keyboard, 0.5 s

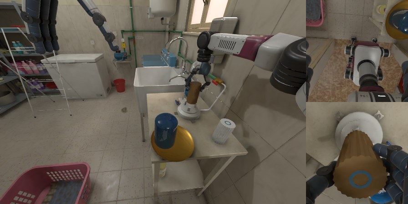R 245 272 528, 0 100 0, -81 0 59, 51, tips 0 -32 144, 23 30 146, 0 37 147, -23 28 146. L -170 28 273, 0 100 0, 100 0 9, 126, tips 0 76 145, 23 -74 147, 0 -74 147, -23 -74 147. Camera 1276, 0 58 81, 100 0 0

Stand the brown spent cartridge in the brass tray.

R> a32 r5 s92 e28 x15
